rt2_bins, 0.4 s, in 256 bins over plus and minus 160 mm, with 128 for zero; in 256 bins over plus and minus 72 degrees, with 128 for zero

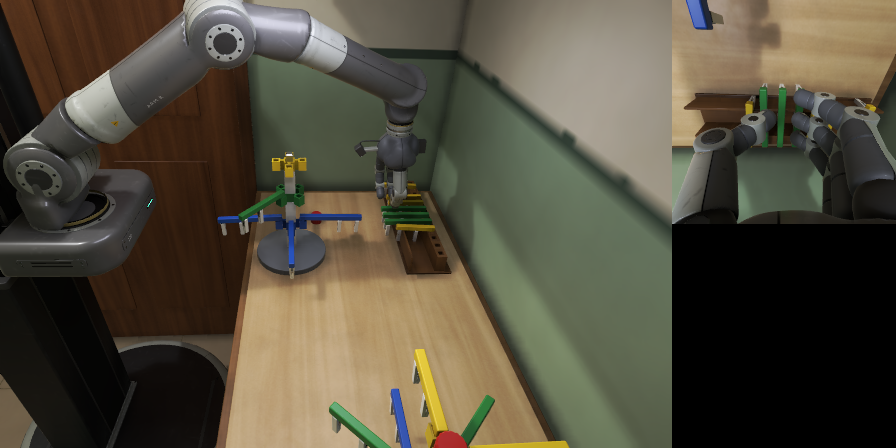R 734 191 131, 6 6 -100, -2 100 6, 19, tips 0 -22 176, 30 20 178, 0 20 178, -30 20 178. Base. Camera 514 -698 675, 7 81 -58, 100 -6 4

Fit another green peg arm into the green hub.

0 132 146 111 128 128 128 224 128 128 128 128 128 128 128 128 128 128 128 128 128 128 128
